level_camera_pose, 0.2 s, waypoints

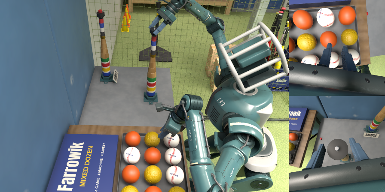R 61 554 1157, -66 71 -24, -34 1 94, 59. L 91 736 616, -39 91 14, 34 0 94, 24. Base. Camera 1030, 2 66 75, 100 -2 0
R515639539434571476466501594059 L523684404461591514534500594024 B500500500

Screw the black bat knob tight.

R515639539451571450430501571059
